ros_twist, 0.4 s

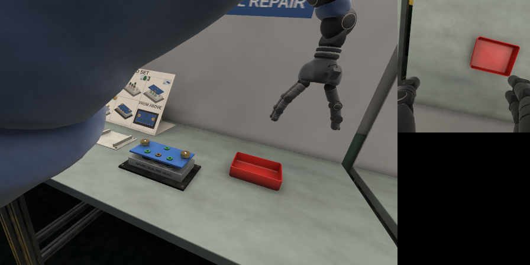R 674 -685 211, 0 0 -100, 0 100 0, 152, tips 0 -92 177, 15 90 178, -15 90 178. Base. Camera 55 -456 351, 92 15 -37, 21 -97 11

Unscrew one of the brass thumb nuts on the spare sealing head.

twist: {linear: {x: 0.000, y: -0.001, z: 0.000}, angular: {x: 0.00, y: 0.00, z: 0.00}}
gripper: {position: 0.152}
thumb: {thumb_x: 0.000, thumb_y: 0.000, thumb_z: 0.000}
index: {index_x: 0.000, index_y: 0.000, index_z: 0.000}
middle: {middle_x: 0.000, middle_y: 0.000, middle_z: 0.000}
cmd_vel: {linear: {x: 0.040, y: 0.315}, angular: {z: -0.003}}
